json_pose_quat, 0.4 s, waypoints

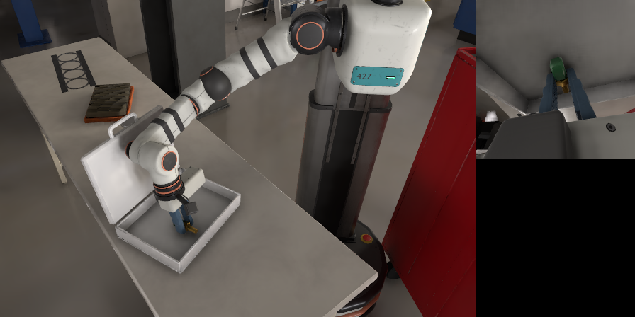R 372 -445 765, 9 17 -98, -90 44 -1, 20. Camera 974 -243 1505, -76 -8 -64, -11 99 0
{"arm": {"position": [0.372, -0.445, 0.765], "rotation": [0.083, -0.527, 0.845, 0.049], "gripper": 0.020}}

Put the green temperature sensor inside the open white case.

{"arm": {"position": [0.372, -0.445, 0.764], "rotation": [0.082, -0.526, 0.845, 0.047], "gripper": 0.040}}
